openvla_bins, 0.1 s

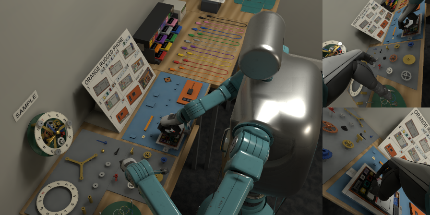R 33 121 1566, 1 68 73, -92 -28 27, 2, tips 18 34 106, 18 57 108, 7 44 65. L -100 260 1264, 1 68 73, 50 63 -59, 96, tips 15 12 123, 21 -106 124, 4 -106 125. Base. Camera 1253, -1 -68 -73

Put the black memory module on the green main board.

128 129 129 128 128 128 1 128 128 128 128 128 128 128 128 128 128 128 128 128 128 128 255 128 128 128 128 128 128 128 128 128 128 128 128
